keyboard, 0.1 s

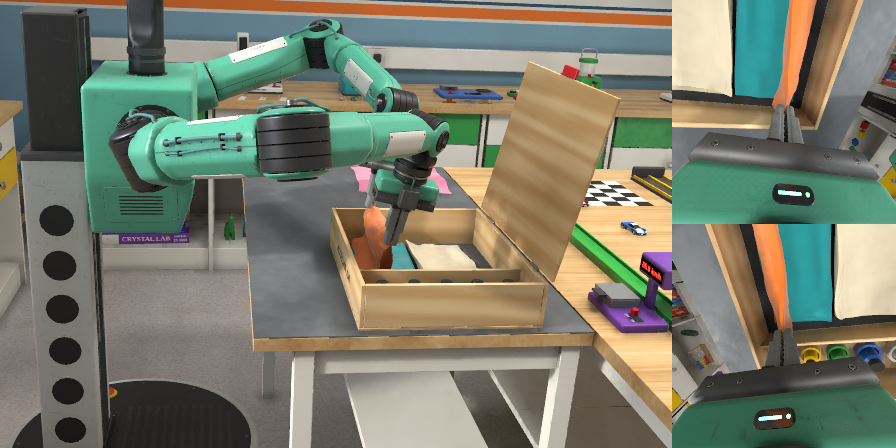R 126 514 1422, -20 98 6, 97 19 11, 2. L 100 517 1642, -19 97 -11, -97 -21 -12, 2. Base. Camera 628, 2 33 94, 100 -5 0

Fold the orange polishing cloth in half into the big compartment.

R> d6 f5 w1 j1 x2 L> d5 f5 w1 j1 x2
